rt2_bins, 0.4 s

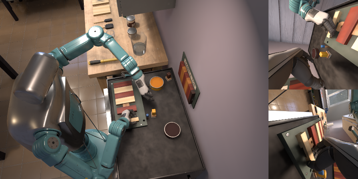R 464 -85 995, 55 2 -84, -3 100 0, 18, tips 15 30 124, 21 64 125, 4 64 125. L 586 18 1088, 57 0 -82, -1 100 0, 46, tips 15 -3 124, 15 -85 126, 6 -44 74. Base. Camera 465 -576 2126, 2 52 -85, 98 -16 -7

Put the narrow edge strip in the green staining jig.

0 128 142 128 128 128 128 203 126 110 134 128 140 132 128 136 131 110 88 113 128 166 128 199 128 118 128 128 137 128 128 128 128 128 128 128
